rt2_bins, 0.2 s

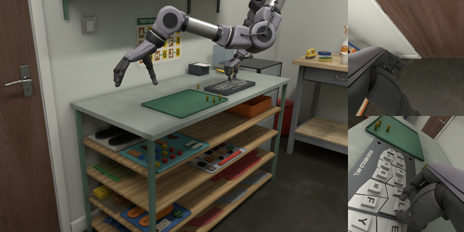R 47 -567 895, 4 11 -99, 86 50 9, 9, tips 15 29 125, 22 61 126, 5 45 63, -12 43 55, -28 40 51. L 593 425 1133, 0 0 -100, -100 0 0, 96, tips 15 12 123, 26 -105 124, 5 -106 125, -16 -106 122, -40 -102 103. Base. Camera 525 1429 1389, -5 -94 -35, -100 5 1

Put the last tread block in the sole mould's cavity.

0 128 128 128 128 128 128 255 128 128 128 128 128 128 128 128 128 128 128 128 128 128 128 128 128 128 128 128 128 0 128 128 128 128 128 128 128 128 128 128 128 128 128 128 128 128 128 128
